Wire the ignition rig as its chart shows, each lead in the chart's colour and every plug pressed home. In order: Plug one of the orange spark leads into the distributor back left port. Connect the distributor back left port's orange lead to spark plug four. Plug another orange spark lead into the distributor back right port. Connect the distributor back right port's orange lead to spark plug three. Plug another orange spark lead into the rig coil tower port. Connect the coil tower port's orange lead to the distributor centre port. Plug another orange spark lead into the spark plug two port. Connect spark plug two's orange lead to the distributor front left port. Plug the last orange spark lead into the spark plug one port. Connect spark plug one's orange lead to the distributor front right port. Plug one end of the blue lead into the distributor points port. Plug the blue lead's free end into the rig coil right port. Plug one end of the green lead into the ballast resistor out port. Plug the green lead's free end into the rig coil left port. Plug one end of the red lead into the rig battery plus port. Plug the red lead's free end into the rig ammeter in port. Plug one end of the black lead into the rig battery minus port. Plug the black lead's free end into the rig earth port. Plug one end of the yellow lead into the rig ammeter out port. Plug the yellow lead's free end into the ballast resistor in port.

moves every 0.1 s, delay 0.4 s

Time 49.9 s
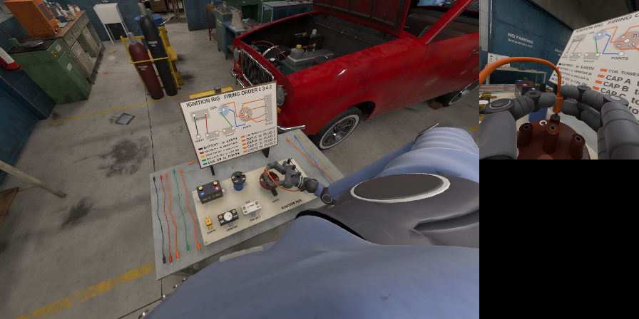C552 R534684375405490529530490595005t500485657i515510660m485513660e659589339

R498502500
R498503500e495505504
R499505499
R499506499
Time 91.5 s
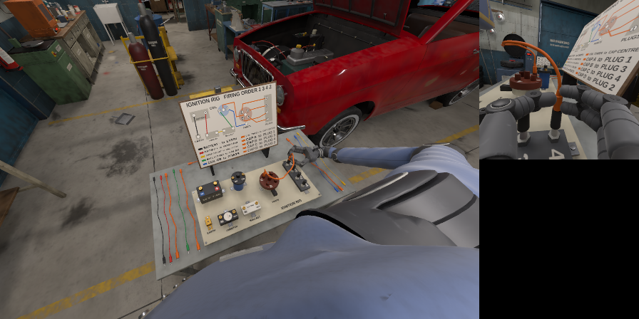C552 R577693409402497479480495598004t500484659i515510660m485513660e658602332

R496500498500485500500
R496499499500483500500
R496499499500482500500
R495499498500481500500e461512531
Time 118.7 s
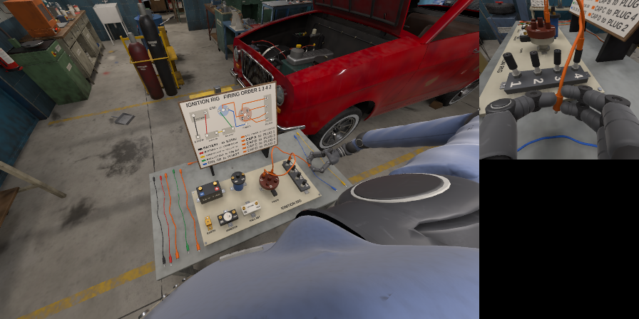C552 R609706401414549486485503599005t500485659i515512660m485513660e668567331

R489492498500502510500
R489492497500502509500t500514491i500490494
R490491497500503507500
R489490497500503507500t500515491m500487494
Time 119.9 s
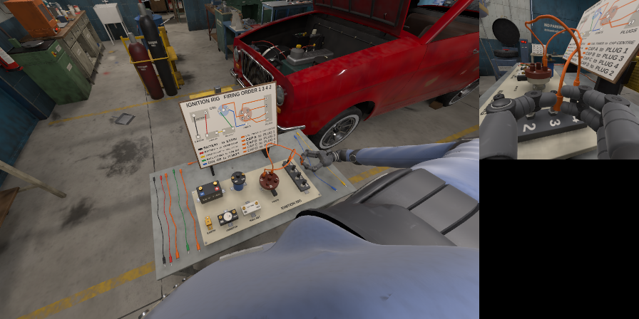C552 R593694399401511490490499599005t500485659i515512660m485513660e669587322

R489483495500508504500
R489484494500508504500
R488482494500509503500
R487483493500511503500
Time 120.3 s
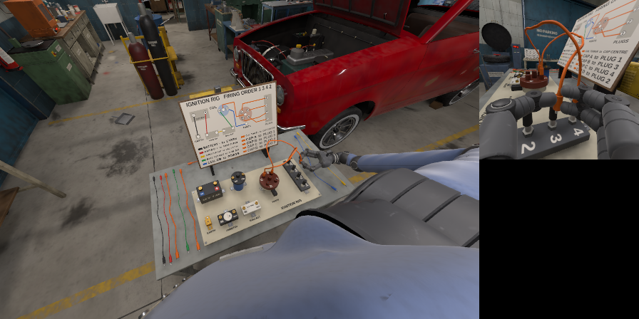C552 R589688398400506498498499600005t500485659i515512660m485513660e672587316

R489488493500510503500
R491496494500508502500
R495500496500505502500
hold
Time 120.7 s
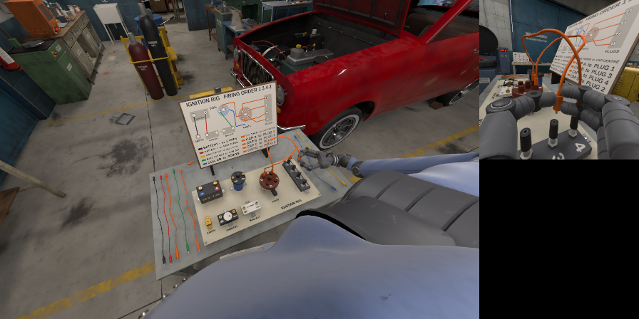C552 R584681397401502511511499599005t500485659i515512660m485513660e675584311

hold
hold
R499498499
hold
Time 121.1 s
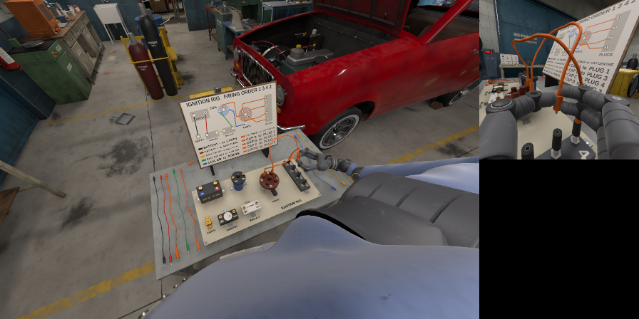C552 R582680395402500520520500598005t500485659i515512660m485513660e677582308

hold
hold
hold
R499501499502495501500
R500503500504489502500
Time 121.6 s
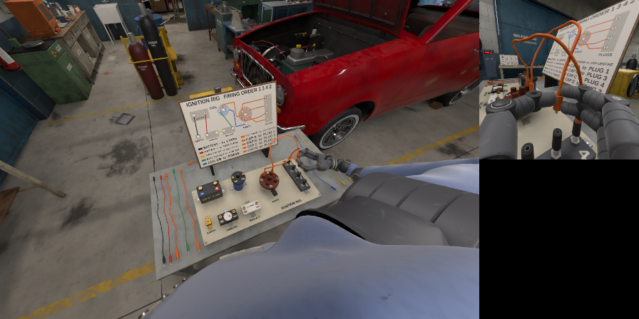C552 R581680395402499520520500598005t500485659i515512660m485513660e677583307

R500506501505486503500
R500507501506485503500
R500508500505486503500
R499508500504488502500
R499509499502492501500
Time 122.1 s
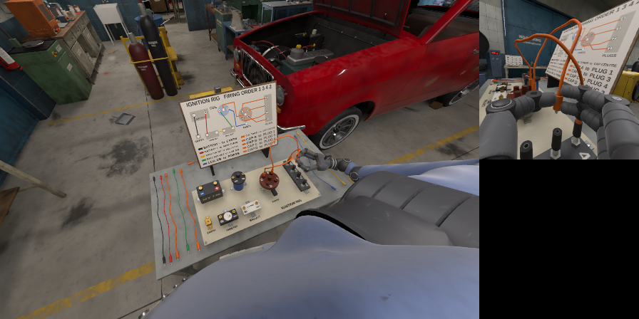C552 R582681396401497513513498599005t500485659i515512660m485513660e676587307

R499509499501496501500
R499507498
hold
hold
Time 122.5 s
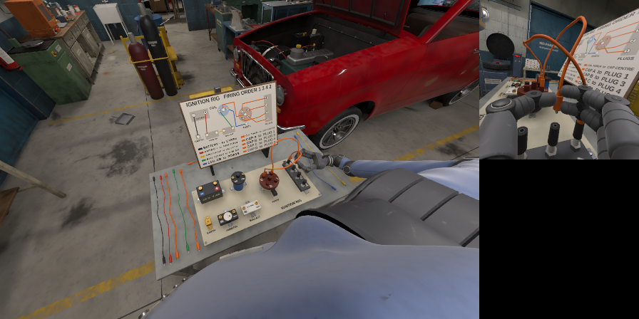C552 R582685395400492494495491599005t500485659i515512660m485513660e670597312

R500498499500500499500
hold
hold
hold
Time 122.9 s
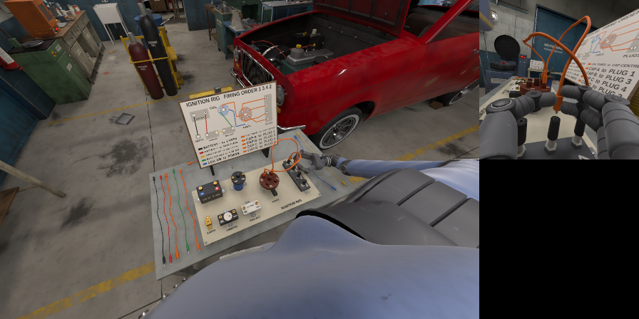C552 R582688396401491490491490599005t500485659i515512660m485513660e668601314

hold
hold
R500498498
R500498497
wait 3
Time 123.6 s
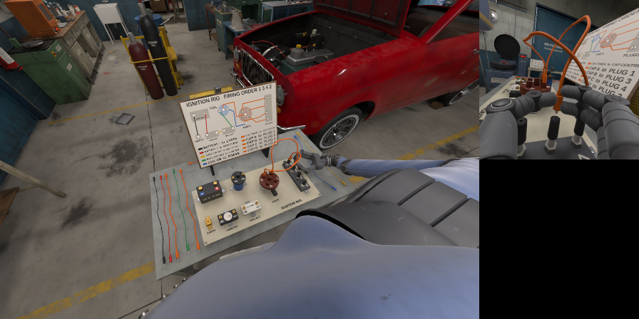C552 R582688396401492490491490599005t500485659i515512660m485513660e668600315

R500499499
R502502500
R503505500501500500500
R501505500
R497502499
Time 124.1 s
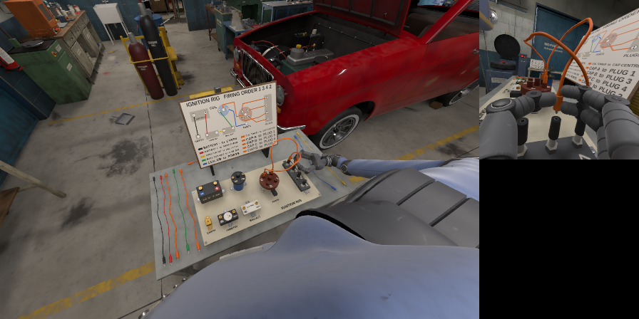C552 R582688395401492490491490599005t500485659i515512660m485513660e668600314

R496501499
R496501499t500517489i500487493m500484492
R497501499
R498501499
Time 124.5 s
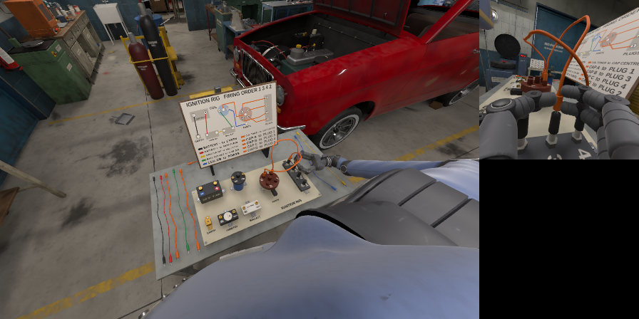C552 R583690396401492490491490599005t500485659i515512660m485513660e667602315

R498503499
R499504499
R499505499
R499507498
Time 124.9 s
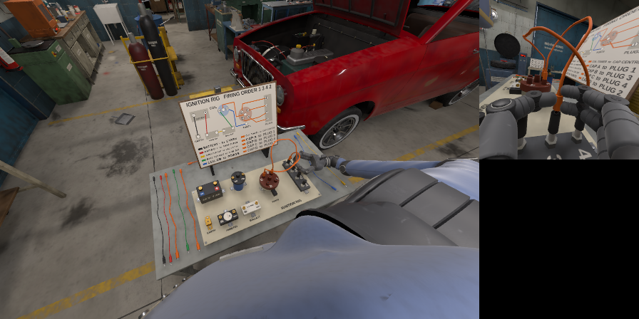C552 R582691396401492490491490599005t500485659i515511661m485512660e667602315

R498507498
R497506499
R499505499
R501506499
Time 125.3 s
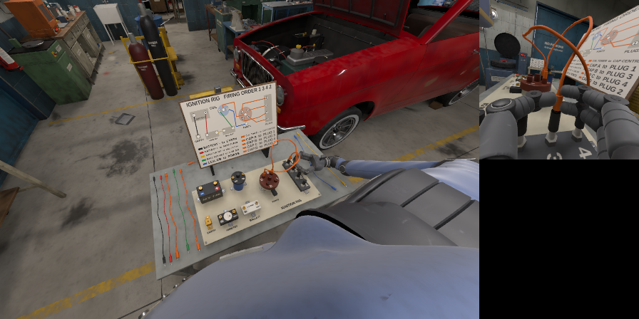C552 R582692396401492490491489599005t500485659i515511661m485512660e667603316

hold
R499505498
R498505498
hold
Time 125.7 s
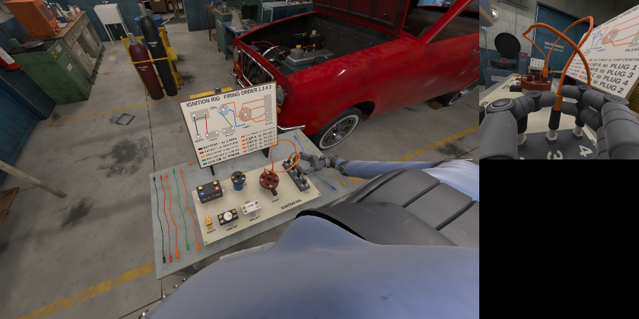C552 R582693397401492490491489599004t500485659i515511661m485512660e666604317

hold
R499501498
R500498498
R500497498t500518488m500484491
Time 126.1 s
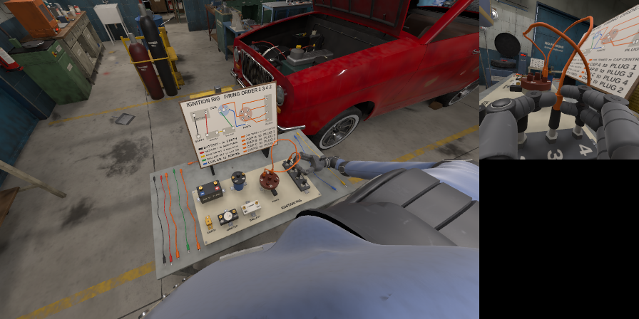C552 R583693397401492490491489599005t500485659i515511661m485512661e666604316

hold
hold
Rt500516489i500489492m500486492
R500497498t500506495i500498496m500496496
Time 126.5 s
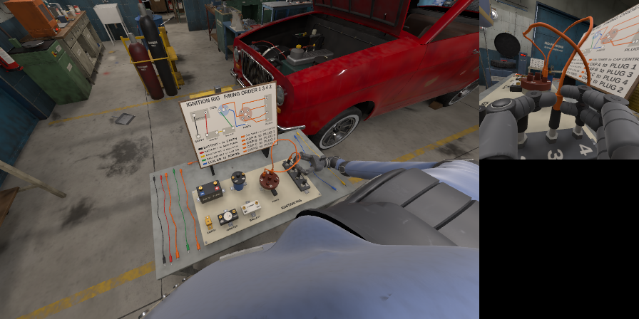C552 R583693396401492490491490599004t500485660i515511661m485512661e666604316

Rt500495498i500508499m500507499
Rt500490500i500512500m500511500
Rt500489501i500512501m500511500
Rt500494501i500506501m500506501
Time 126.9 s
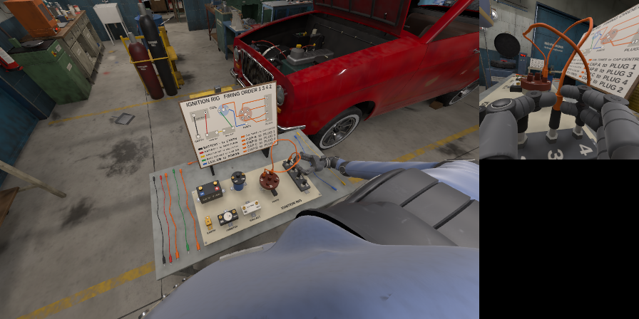C552 R583693396401492490491490599004t500485659i515511661m485512661e666603315

Rm500502500
hold
hold
hold
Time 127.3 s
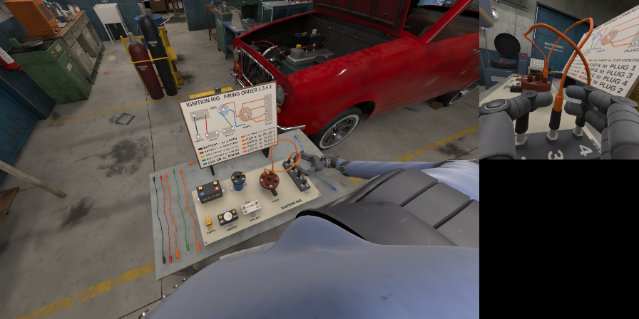C552 R583693396401492490491489599022t500477659i515522660m485522660e667603315

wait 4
R504497499
R513493500
R523487500501499500500
R531479499502497500500
R527476498505494499500
R515476496509491498500
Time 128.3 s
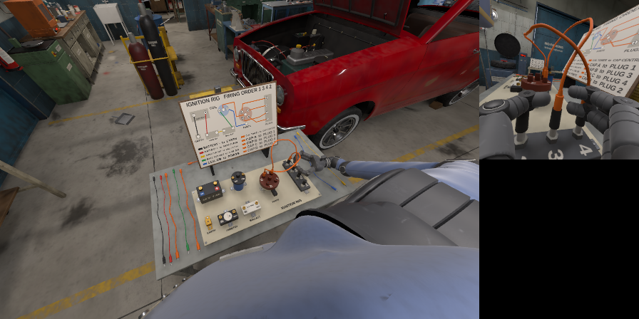C552 R583693396401492490491490599026t500475659i515523660m485524660e667603315

R505481495509491498500
R501489497505494499500
hold
hold
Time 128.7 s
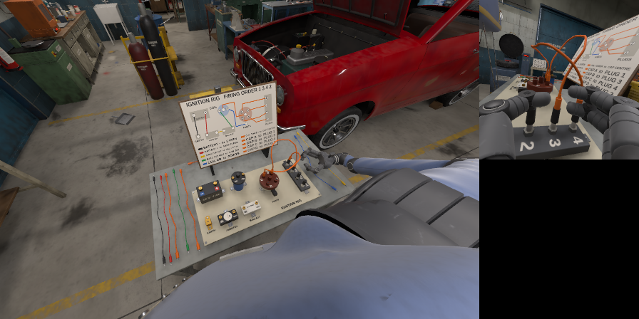C552 R594686396401493486487486598026t500475659i515523660m485524660e669598314

R500498498
B499502500
B495509499
B490519497
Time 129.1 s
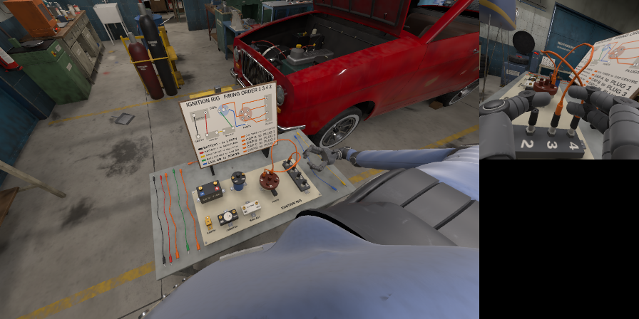C552 R596682394403496478479479595026t500475659i515523660m485524660e670591319

R498496496501500500500 B484528496
B479537494
B474545492
B471553491
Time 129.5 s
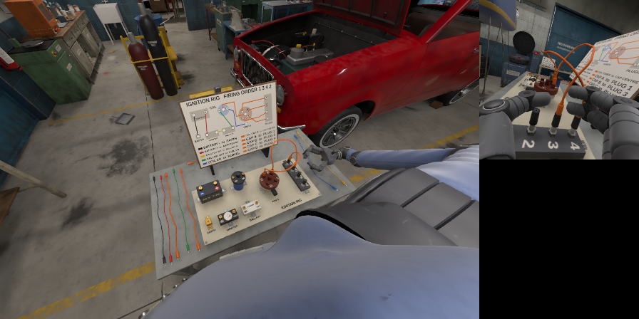C552 R595682394403496477479479595026t500475659i515523660m485524660e669591318

B469557491
B467559490
B466561490
B466560490
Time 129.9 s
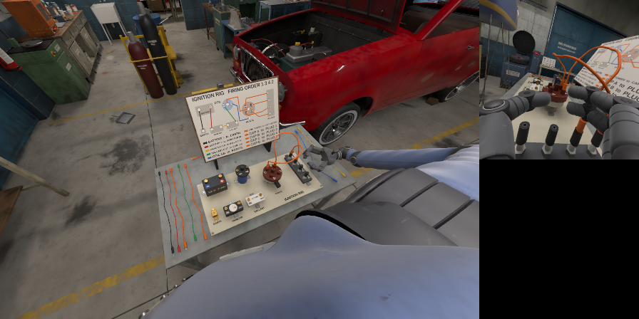C552 R595682393403496477478478595026t500475659i515523660m485524660e669590318

B468557490
B471552491
B474547493
B478539494
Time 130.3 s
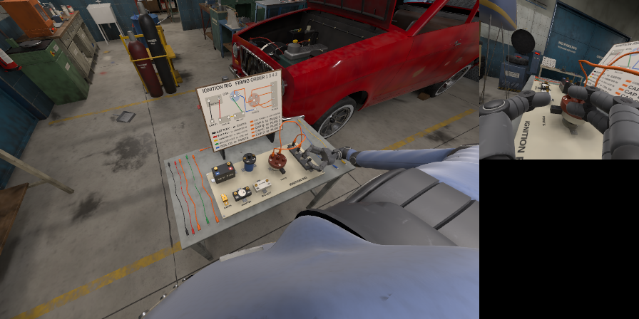C552 R596682394403496477479478595026t500475659i515523660m485524660e669591319

B483530495
B489520496
B494510498
hold
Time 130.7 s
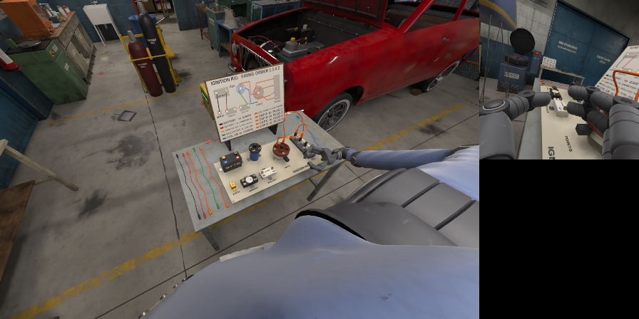C552 R596682395403496477479478595026t500475659i515523660m485524660e670592320

hold
hold
hold
hold
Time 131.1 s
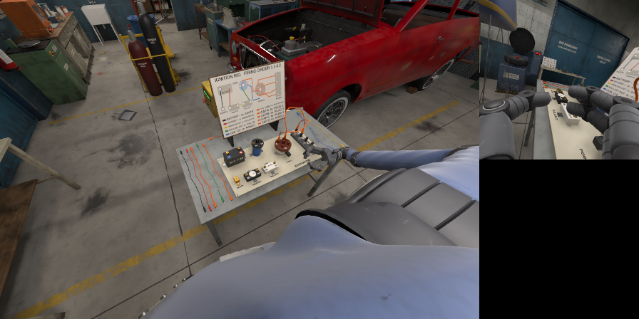C552 R597682395403496478479478595026t500475659i515523660m485524660e670592320

hold
hold
hold
R488498497501499499500
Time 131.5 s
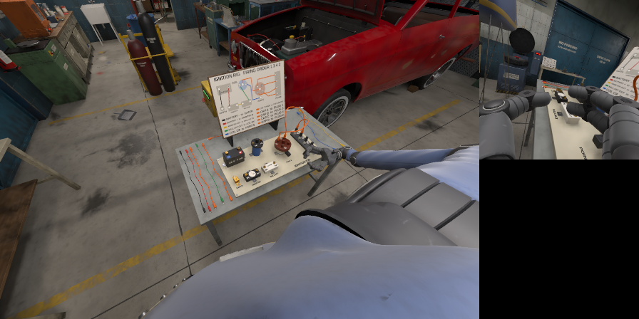C552 R596682394403496477479478595026t500475659i515523660m485524660e669591319

R475498495503498498500
R469497495504497498500
R467498496503497497500
R462499496502498496500e496485515
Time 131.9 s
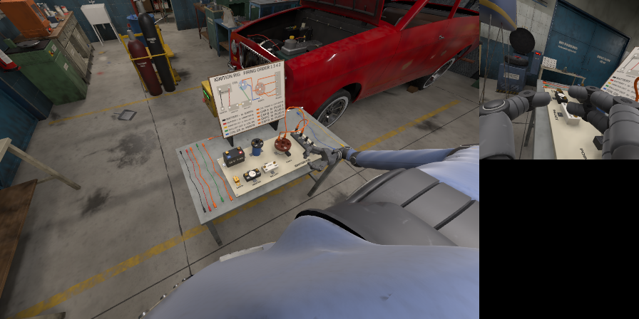C552 R596682395403496477479478595026t500475659i515523660m485524660e669591319

R456500496502499495500e497489511
R448502493502499494500e495492513
R442501493502499493500
R442500497501499492500
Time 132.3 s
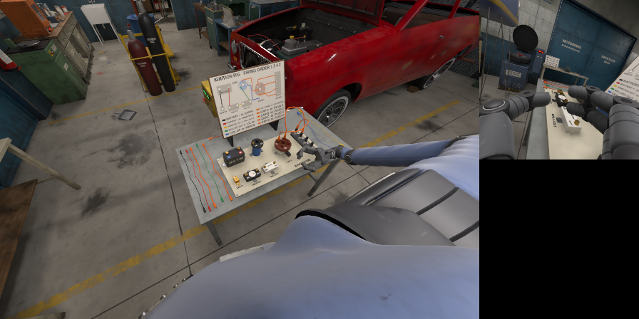C552 R585682393403499474475475594026t500475659i515523660m485524660e668585326

R442501498501499490500
R439500499502498489500
R438499500503497488500
R437498501504496486500
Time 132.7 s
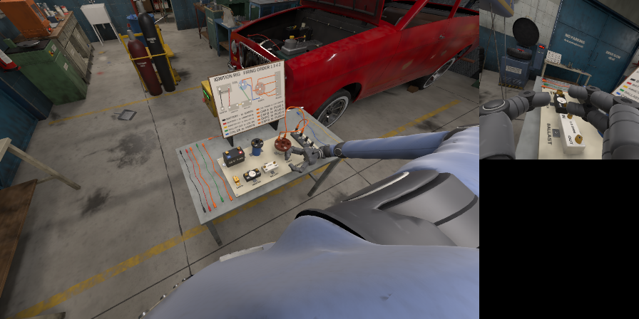C552 R565683392404505473473475593026t500475659i515523660m485524660e666582330

R437496503505495485500
R439495503505494484500
R441494505506493483500e471509532
R444494506508492483500e465507538
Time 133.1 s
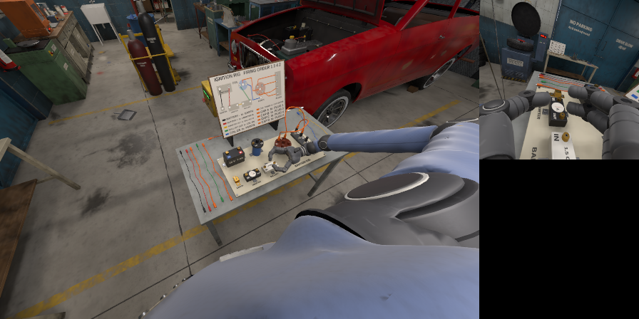C552 R541684391406518471467478592026t500475659i515523660m485524660e662583337

R446493508509490483500e459508541
R446494510510489483500
R449494512511488483500
R450495513512486484500
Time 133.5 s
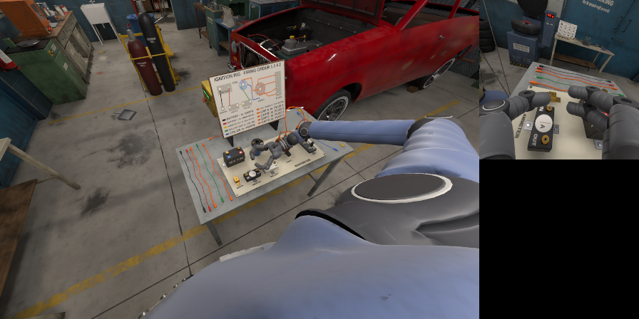C552 R516684393415540465455480587026t500475659i515523660m485524660e653588348

R451497516512485485500
R454499518513485486500
R455500521514484487500
R457502522514483488500e424487538
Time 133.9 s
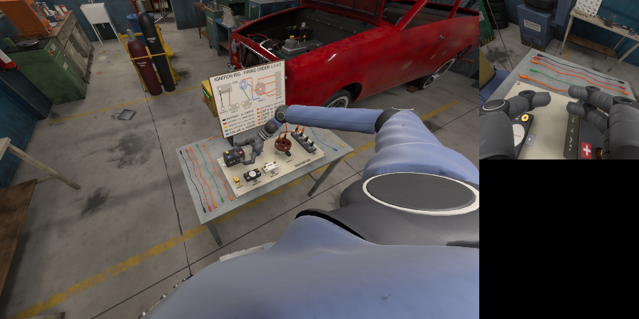C552 R495683397433563461438481576026t500475659i515523660m485524660e634591365

R459504525514482489500e422484534
R461505528514482491500e425484528
R463507530513481493500e427485522
R464509531513481494500e427475520
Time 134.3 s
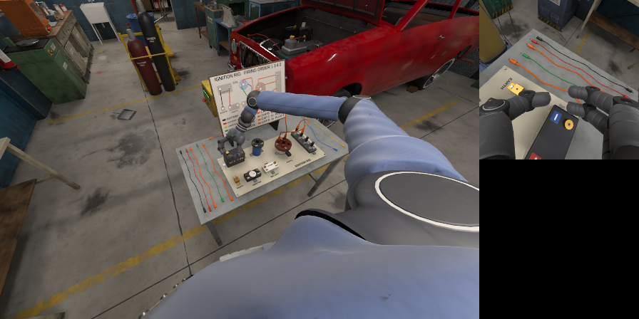C552 R478683405455580462420482557026t500475659i515523660m485524660e607590383

R466511533513481495500e428464517
R468512535513480497500e431468512
R469514537513479498500e434483505
R471517537513480499500e438495501
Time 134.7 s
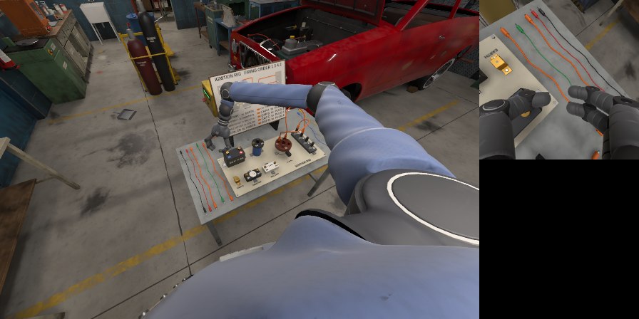C552 R463686418475591468406485530026t500475659i515523660m485524660e577584394

R472518537512480500500
R473520537511480501500
R475523536511481501500
R478524531510483501500
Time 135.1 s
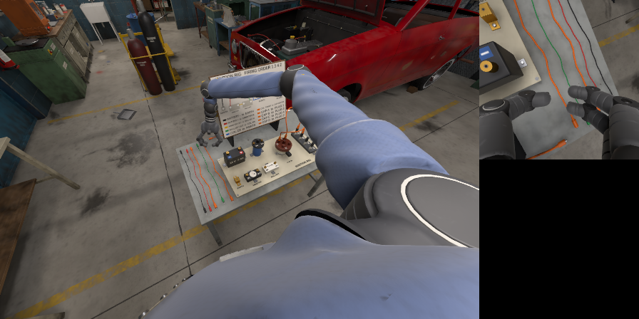C552 R450692433487597478401487500026t500475659i515523660m485524660e550572400

R483524524507487502500
R488522516505491502500
R494520509504495501500
R496515503503497501500
